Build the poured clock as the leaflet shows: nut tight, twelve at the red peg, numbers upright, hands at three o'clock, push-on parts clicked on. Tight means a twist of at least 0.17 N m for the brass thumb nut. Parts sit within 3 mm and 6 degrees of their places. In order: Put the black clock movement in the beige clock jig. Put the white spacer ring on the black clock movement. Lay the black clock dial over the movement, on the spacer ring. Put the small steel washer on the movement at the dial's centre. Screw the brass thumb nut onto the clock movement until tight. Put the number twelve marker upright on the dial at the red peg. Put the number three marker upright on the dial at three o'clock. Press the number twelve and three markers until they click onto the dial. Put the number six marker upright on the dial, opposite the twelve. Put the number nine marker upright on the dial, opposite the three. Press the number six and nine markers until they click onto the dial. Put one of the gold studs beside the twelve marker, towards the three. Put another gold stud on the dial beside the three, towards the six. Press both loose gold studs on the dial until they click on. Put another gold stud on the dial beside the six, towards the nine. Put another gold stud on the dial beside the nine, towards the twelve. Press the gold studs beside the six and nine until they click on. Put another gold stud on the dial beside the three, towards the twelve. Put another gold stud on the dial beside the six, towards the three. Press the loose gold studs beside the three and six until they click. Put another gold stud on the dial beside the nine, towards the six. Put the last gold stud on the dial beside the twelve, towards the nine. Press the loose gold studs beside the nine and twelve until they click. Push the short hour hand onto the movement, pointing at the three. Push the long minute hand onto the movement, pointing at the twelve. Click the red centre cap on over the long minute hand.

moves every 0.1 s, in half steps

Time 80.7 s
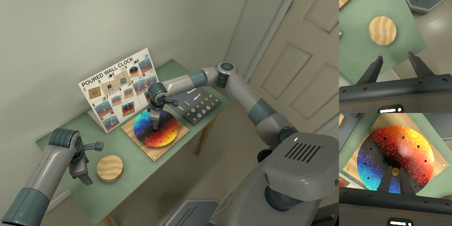C555 R499739394500600500474500403022e578670426 L432711318500600500536500407080e429640233

R502498501500624500500
R502498501500632500500
R502498501500636500500
R502500501500636500500
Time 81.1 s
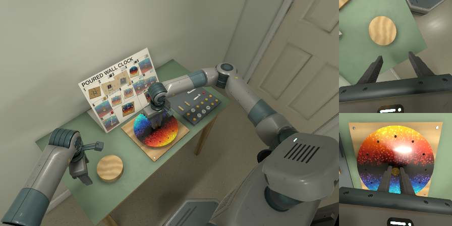C555 R498739394500600500414500450022e578671425 L432711318500600500536500407080e429640233

R504500501502636501500
R504500501502634501500
R504500500500634500500
R504500500501636498500
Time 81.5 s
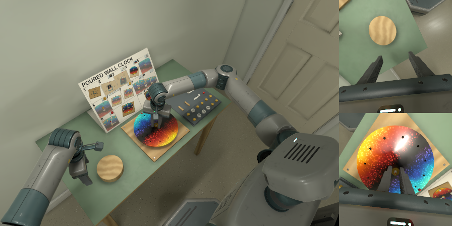C555 R498740394500600500405500530022e578673425 L432711318500600500536500407080e429640233

R504500500501636498500
R504500501501636498500e497510497
R504500501500636500500
R504500501500636500500
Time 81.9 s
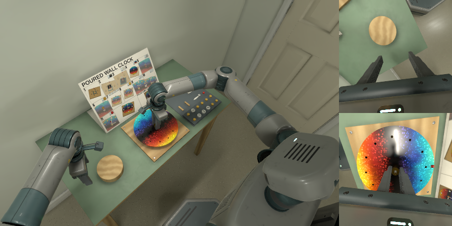C555 R498740394500600500458500591022e578675425 L432711318500600500536500407080e429640233

R504500500501636498500
R504500500501634498500
R504500500501634498500
R504500500500636500500
